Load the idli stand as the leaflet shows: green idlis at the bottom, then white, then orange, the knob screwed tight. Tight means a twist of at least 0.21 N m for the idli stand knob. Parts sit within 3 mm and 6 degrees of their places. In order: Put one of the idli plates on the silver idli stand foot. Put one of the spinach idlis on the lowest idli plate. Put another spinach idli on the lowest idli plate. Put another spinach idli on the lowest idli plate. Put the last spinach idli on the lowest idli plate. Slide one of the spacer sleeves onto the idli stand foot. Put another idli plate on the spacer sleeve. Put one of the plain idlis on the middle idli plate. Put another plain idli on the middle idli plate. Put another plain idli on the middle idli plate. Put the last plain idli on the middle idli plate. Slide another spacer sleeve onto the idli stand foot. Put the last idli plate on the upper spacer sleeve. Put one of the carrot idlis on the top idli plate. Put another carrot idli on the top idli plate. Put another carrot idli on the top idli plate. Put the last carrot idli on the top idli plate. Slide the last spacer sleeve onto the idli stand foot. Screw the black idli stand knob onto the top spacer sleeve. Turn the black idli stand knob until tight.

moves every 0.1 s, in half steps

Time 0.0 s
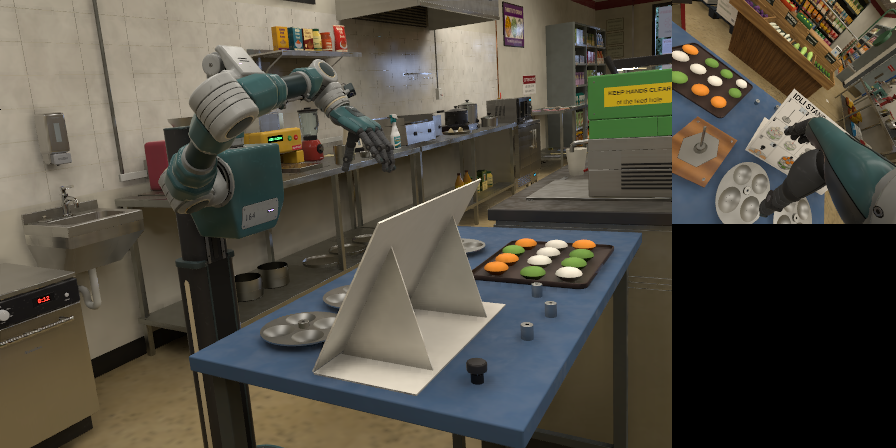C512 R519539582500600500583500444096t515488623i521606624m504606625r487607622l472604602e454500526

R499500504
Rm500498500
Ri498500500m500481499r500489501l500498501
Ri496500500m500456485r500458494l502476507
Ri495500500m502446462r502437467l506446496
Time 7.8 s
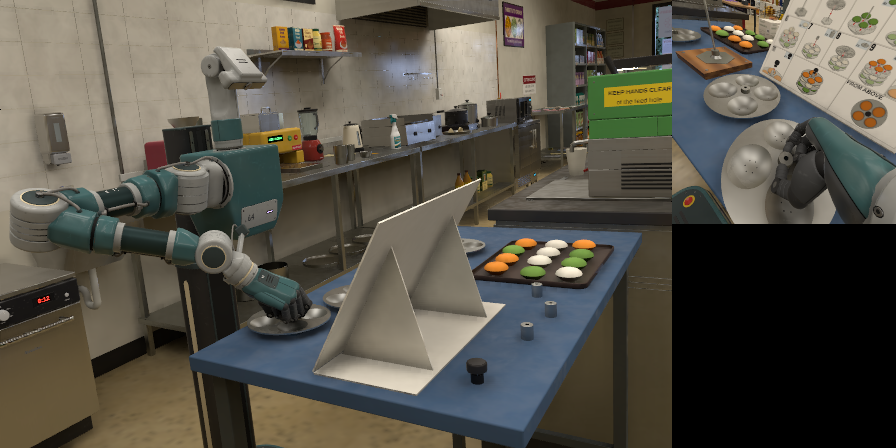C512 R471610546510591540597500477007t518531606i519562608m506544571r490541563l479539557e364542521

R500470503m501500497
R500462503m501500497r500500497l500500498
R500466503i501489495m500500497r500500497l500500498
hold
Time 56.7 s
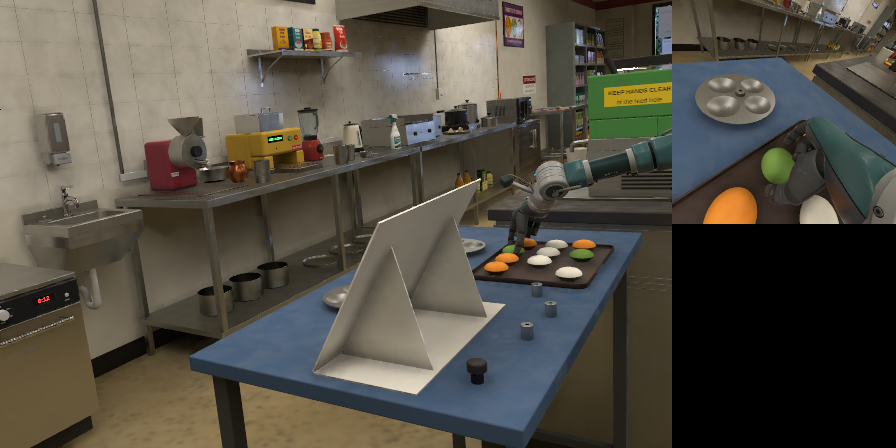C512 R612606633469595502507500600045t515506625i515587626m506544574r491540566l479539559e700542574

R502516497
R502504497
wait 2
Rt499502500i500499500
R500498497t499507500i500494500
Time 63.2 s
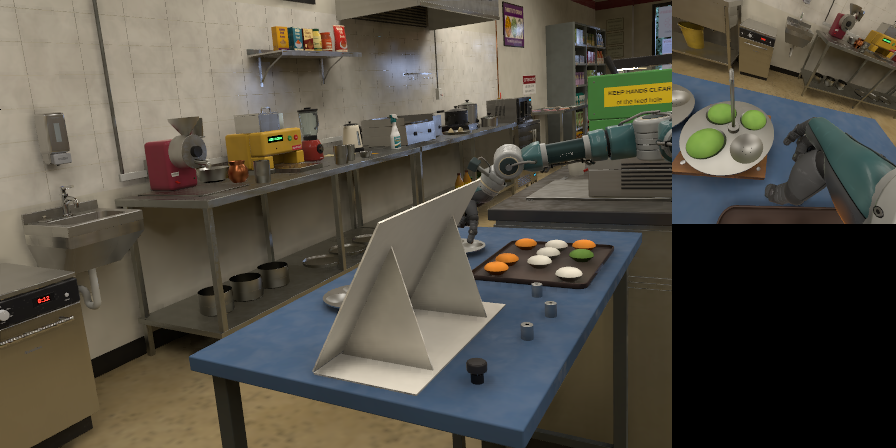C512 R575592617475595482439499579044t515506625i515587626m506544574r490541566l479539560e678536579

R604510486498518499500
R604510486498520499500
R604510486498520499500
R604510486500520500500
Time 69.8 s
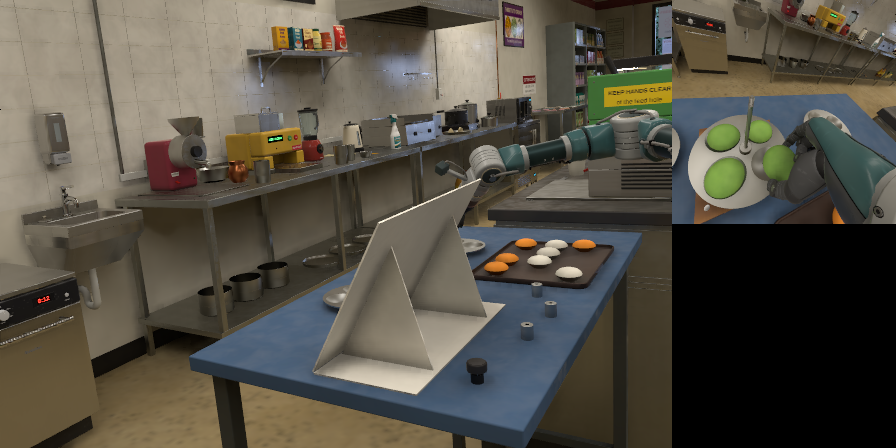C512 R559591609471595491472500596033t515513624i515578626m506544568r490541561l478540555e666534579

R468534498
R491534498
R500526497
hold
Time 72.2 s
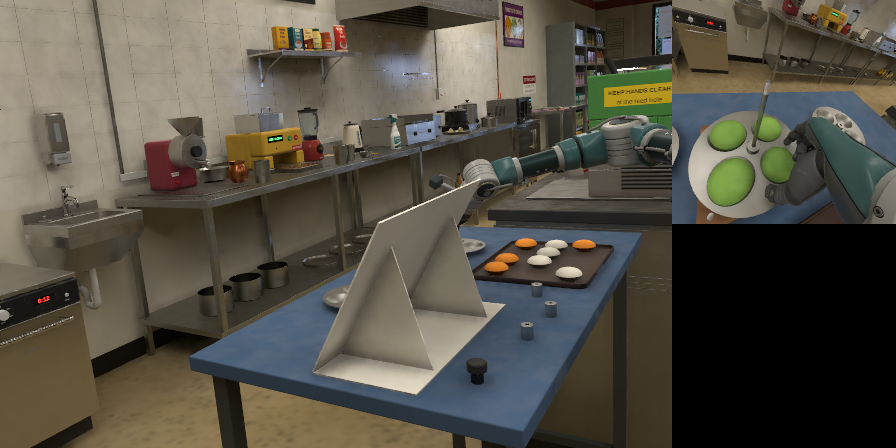C512 R557598609470595492472500596045t515506624i514587626m506544574r490541566l478539559e661537579

R500466497
R510456480500498500500e513480500
R525456451499492502500e534480501
R539468426496484502500
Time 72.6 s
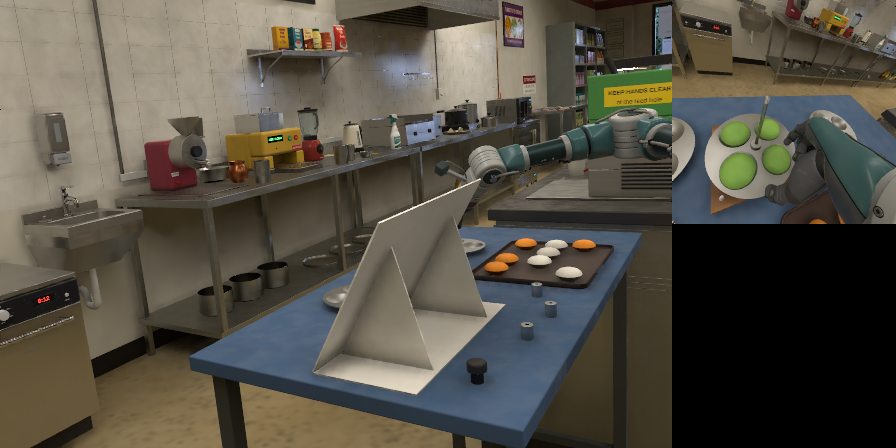C512 R561589602470595490468500595045t515506624i514587626m506544574r490541566l479539559e665534579

R546484414495474504500
R547496413494466505500
R547500415494462505500
R545502421492462504500
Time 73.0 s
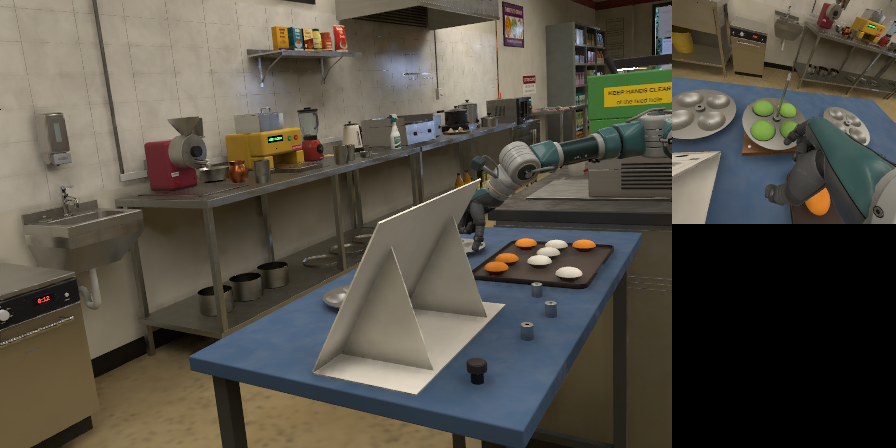C512 R570588586470593480449502586045t515506624i514587626m506544574r490541566l479539559e680535579

R544502426492464504500
R545502429494464505500
R545500431492462507500
R544500433491462505500
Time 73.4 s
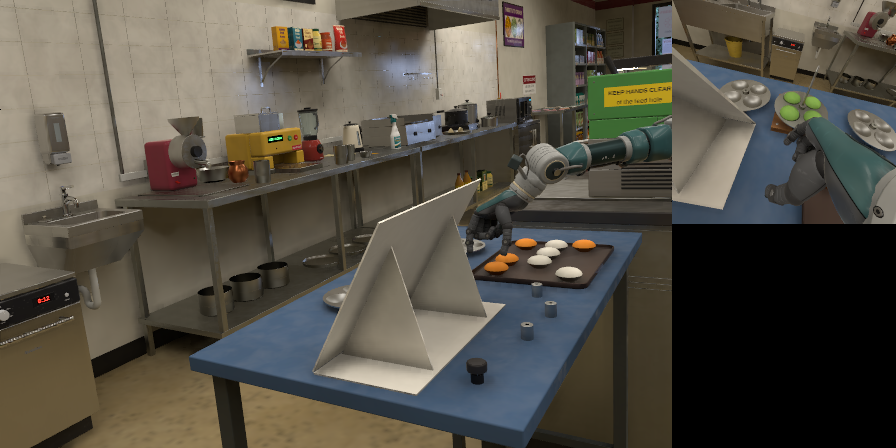C512 R581588569474591467425503566045t515506624i514587626m506544574r490541566l479539559e693538576

R543500434492464504500
R543502434494464505500
R542502432494464505500
R544500430494464505500
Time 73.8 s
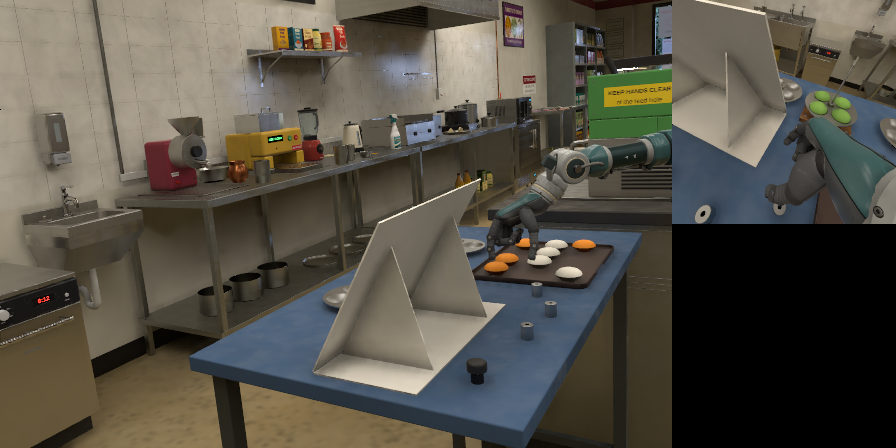C512 R590589554482588457410503544045t515506624i514587626m506544574r490541566l479539559e703541573

R544500426492464504500
R544502420492464504500
R543502412494464505500
R527510412494466505500
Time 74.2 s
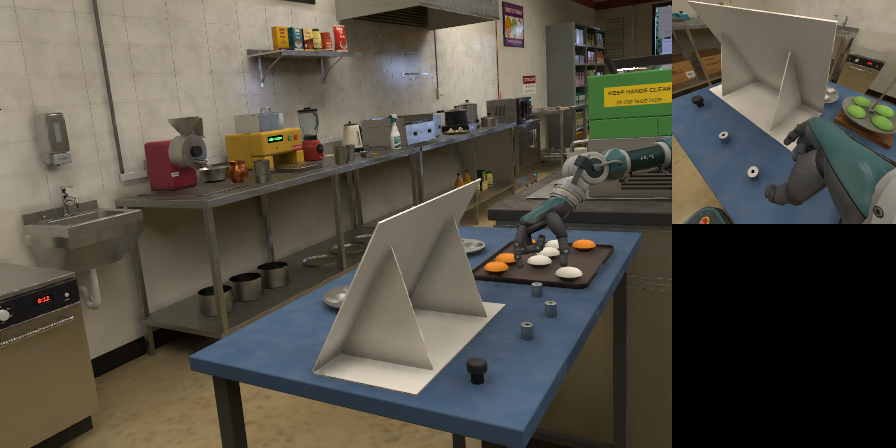C512 R600589536491585449402501518045t515506624i514587626m506544574r490541566l479539559e709542570

R502524418495472504500
R488538437496482502500
R490548467
R497540488
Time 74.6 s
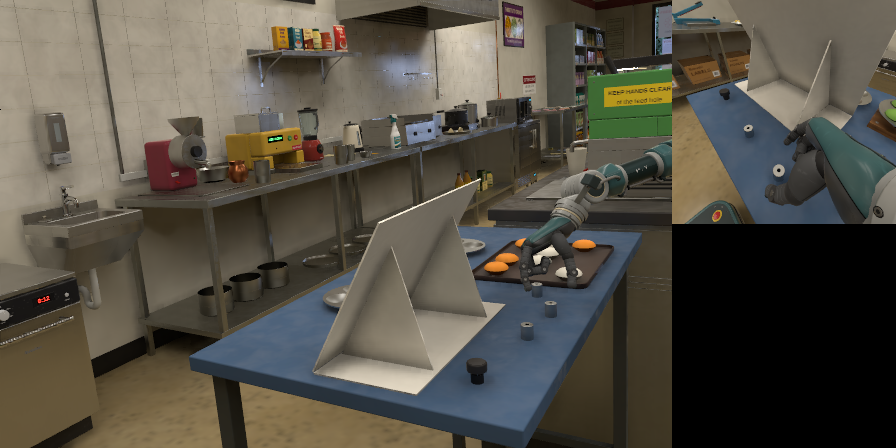C512 R598598526496584446400500507045t515506624i514587626m506544574r490541566l479539559e703543573

hold
R501502496
R500500497
hold
hold
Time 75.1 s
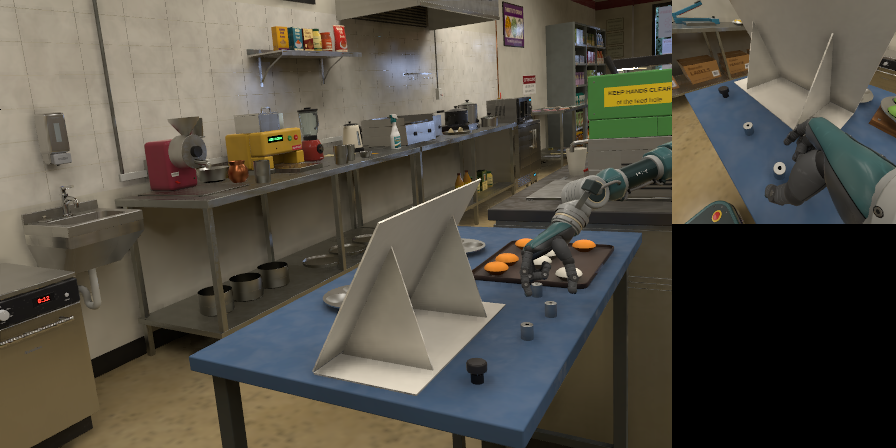C512 R598599526496584446400499507045t515506624i514587626m506544574r490541566l479539559e703544573

R500516497t500502500i500499500
R500534497t500508500i500493500
R500538497t500511500i500490500
R501530498t500511500i500490500
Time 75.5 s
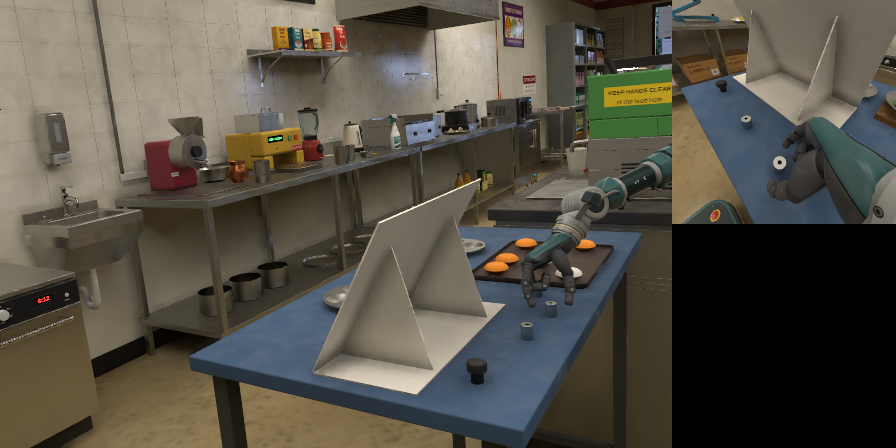C512 R598606526496584446400500507032t515515624i514579626m506544574r490541566l479539559e701545574

R501516496t500510500i501490500
R501506496i501494500
Rt500502500i500496500
Ri500496500
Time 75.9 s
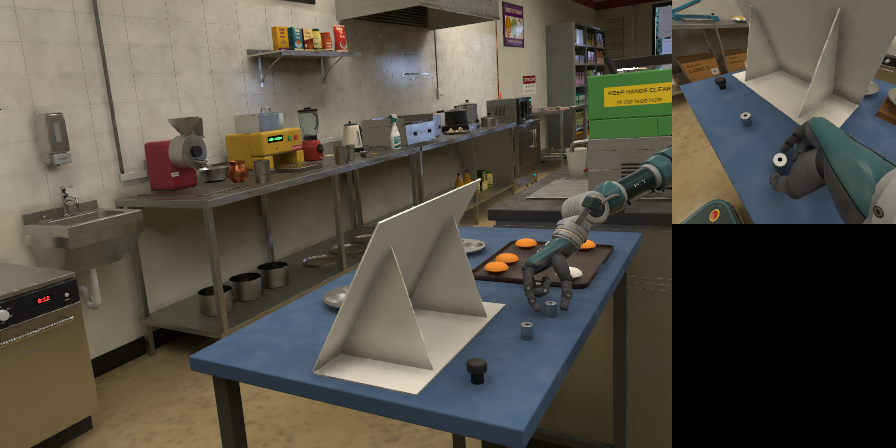C512 R598607526496584446400499507021t515522624i515572626m506544574r490541566l479539559e701545574

Rt500501500
Rt500507500i500492500
Rt500512500i500488500
Rt500512500i500493500
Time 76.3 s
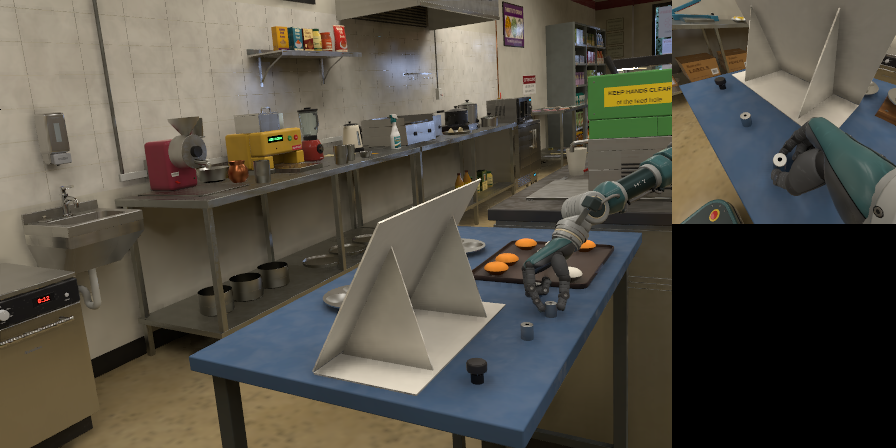C512 R598607526496584446400499507009t515529625i515562626m506544574r490541566l479539559e701545574

Rt500505500i501494500
Rt500502499i501493498
Rt501506497i502488496m500500498r500500498l500500498
Rt501511496i502486495m500500497r500500497
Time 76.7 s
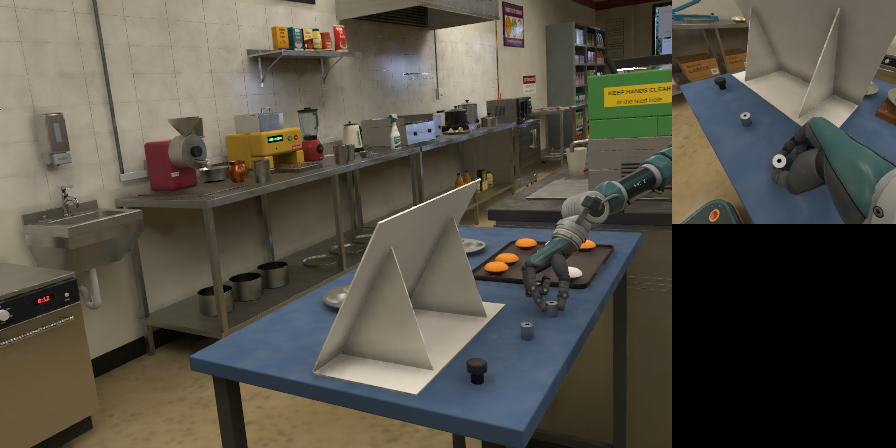C512 R598607526496584446400499507008t515528625i516559626m506544573r490541565l479539558e701545574

R500496497t502513496i502489496m500500497r500500497l501500497
R500484497m500500497r500500497
R501470496m500500497r500500497l501501498
R501460496t501512497m500500497r500500497l500500498
